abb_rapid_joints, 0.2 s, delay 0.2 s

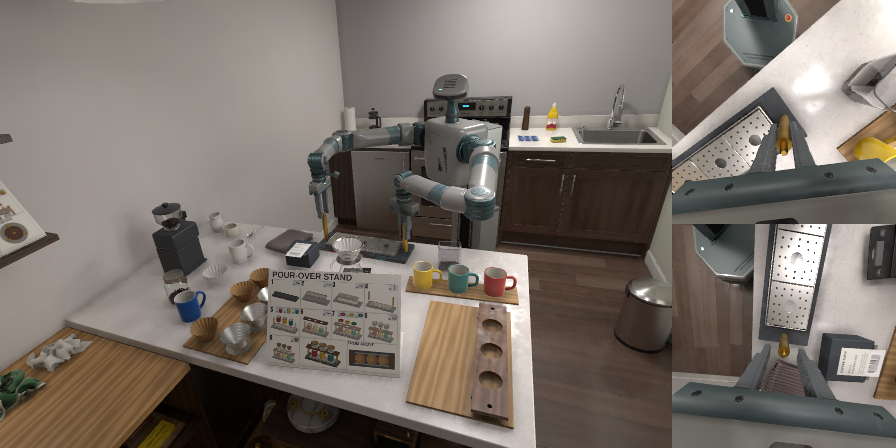R joints 94 14 -92 67 -87 90 -79, 729 -64 163, 0 0 -100, 75 66 0, 49. L joints 80 52 -84 130 84 -93 93, 466 233 102, 0 0 -100, -26 97 0, 21. Torso joints 790. Base. Camera 1239 1510 923, -30 -84 -45, -92 38 -10
T_ROB_R: MoveAbsJ [93.6,14.2,-92.0,67.0,-86.6,90.2,-78.9], vmax, fine, tool0;
T_ROB_R: g_MoveTo 49.1;
T_ROB_L: MoveAbsJ [80.2,51.6,-83.7,129.9,84.3,-92.8,92.7], vmax, fine, tool0;
T_ROB_L: g_MoveTo 21.2;
Set_torso [789.7];
Set_base [0.0,0.0,0.0];

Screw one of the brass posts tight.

T_ROB_R: MoveAbsJ [89.3,14.2,-93.6,67.1,-89.4,86.0,-78.8], vmax, fine, tool0;
T_ROB_L: MoveAbsJ [80.2,51.6,-83.7,130.0,84.3,-92.9,92.7], vmax, fine, tool0;
T_ROB_L: g_MoveTo 11.3;
Set_base [-0.1,0.1,0.0];
